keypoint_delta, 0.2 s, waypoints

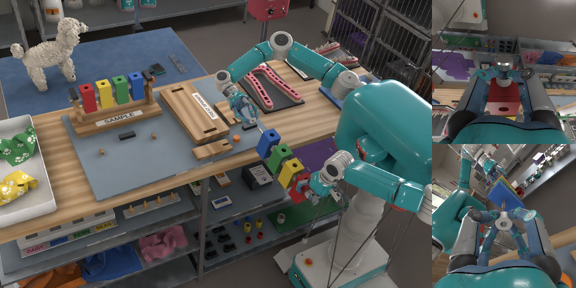R 195 1067 1276, 51 18 -84, -9 98 16, 21, tips 0 -17 122, 17 0 122, 0 17 122, -17 0 122. L 387 1123 956, -16 96 25, -25 21 -95, 36, tips 0 9 121, 10 0 122, 0 -40 123, -39 0 122. Base. Camera 1256, 4 69 73, 100 -6 0

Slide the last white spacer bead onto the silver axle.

R502500495498516503501486499t500516491i478500487m500477487r523500486 L502499498500495519493500490t502478485i463508465m508542477r543504477 B500500500
